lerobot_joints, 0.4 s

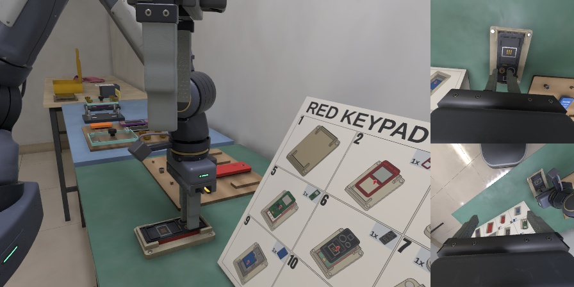R joints -43 28 -15 80 -11 83 31, 443 -43 287, 0 0 -100, 0 100 0, 110. L joints -19 38 -14 108 -18 39 50, 442 155 39, 0 0 -100, -47 89 0, 20. Torso joints 463. Base. Camera 481 -317 336, 1 95 -31, 100 0 3
{"right_j1.pos": -42.6, "right_j2.pos": 27.9, "right_j3.pos": -14.8, "right_j4.pos": 80.2, "right_j5.pos": -10.7, "right_j6.pos": 82.7, "right_j7.pos": 31.1, "right_grip.pos": 100, "left_j1.pos": -19.2, "left_j2.pos": 38.4, "left_j3.pos": -14.3, "left_j4.pos": 107.7, "left_j5.pos": -18.2, "left_j6.pos": 38.8, "left_j7.pos": 50.1, "left_grip.pos": 18, "t1.pos": 462.6, "forward.pos": 0.0, "left.pos": 0.0, "turn_left.pos": 0.0}

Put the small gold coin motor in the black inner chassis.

{"right_j1.pos": -42.6, "right_j2.pos": 27.9, "right_j3.pos": -14.8, "right_j4.pos": 80.2, "right_j5.pos": -10.7, "right_j6.pos": 82.7, "right_j7.pos": 31.1, "right_grip.pos": 100, "left_j1.pos": -19.6, "left_j2.pos": 38.7, "left_j3.pos": -14.4, "left_j4.pos": 108.2, "left_j5.pos": -18.2, "left_j6.pos": 38.2, "left_j7.pos": 50.6, "left_grip.pos": 12, "t1.pos": 462.6, "forward.pos": 0.0, "left.pos": 0.0, "turn_left.pos": 0.0}
